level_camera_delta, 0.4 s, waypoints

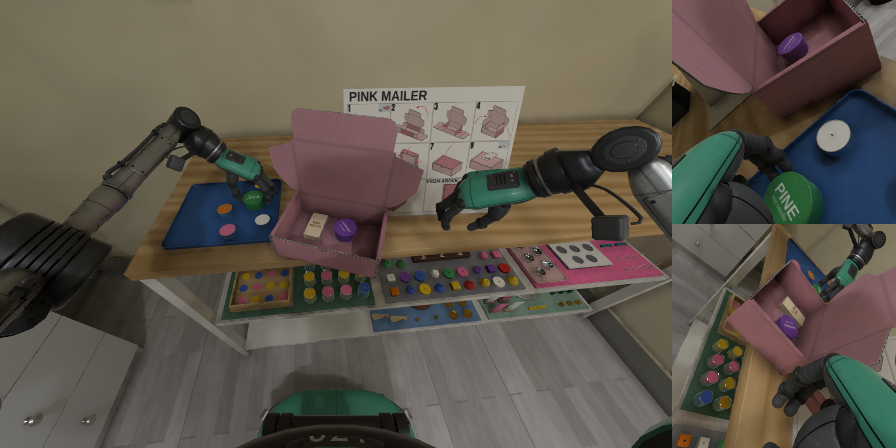R 247 334 295, 5 98 20, -97 0 25, 31, tips 15 24 124, 24 70 126, 7 70 126, -10 40 66, -22 39 60. L -224 414 460, 0 100 1, -100 0 0, 59, tips 15 -9 125, 24 -84 126, 6 -82 126, -10 -40 66, -21 -39 59. Base. Head 0 41. Camera 441, 0 75 66, 100 0 0

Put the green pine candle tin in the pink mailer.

Rt500500500i500501500m500500500r500500499l500500500 L500500500500500500488t500497500i500508500m500506500r500500499l500500500 B500500500 E499500
